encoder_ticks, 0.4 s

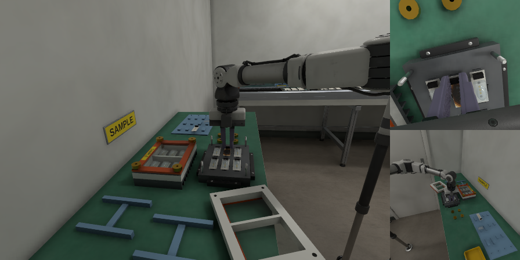R joints -43 86 96 97 -85 -85 49, 762 -52 44, 0 1 -100, -97 24 1, 14. Torso joints 677. Base. Camera 868 574 346, 0 -93 -36, -100 2 -6
1560,3023,3144,3152,1082,1084,2608,14,677,0,0,2048

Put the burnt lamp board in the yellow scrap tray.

1559,3041,3134,3156,1063,1077,2607,0,677,0,0,2048
